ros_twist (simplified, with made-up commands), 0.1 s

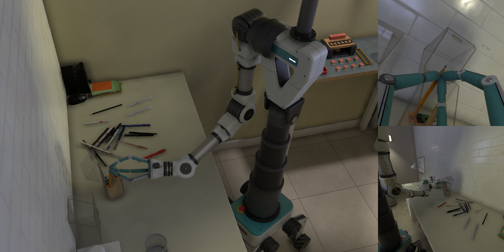R 636 -294 181, 82 -56 10, -56 -83 -1, 1, tips 0 -9 199, 6 4 199, -4 4 199. Base. Camera 1093 723 1554, -44 -53 -72, -77 64 0

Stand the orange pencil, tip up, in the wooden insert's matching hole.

twist: {linear: {x: 0.005, y: -0.006, z: -0.007}, angular: {x: 0.00, y: 0.00, z: 0.00}}
gripper: {position: 0.000}
thumb: {thumb_x: 0.000, thumb_y: 0.000, thumb_z: 0.000}
index: {index_x: 0.000, index_y: 0.000, index_z: 0.000}
middle: {middle_x: 0.000, middle_y: 0.000, middle_z: 0.000}
cmd_vel: {linear: {x: 0.000, y: 0.000}, angular: {z: 0.00}}
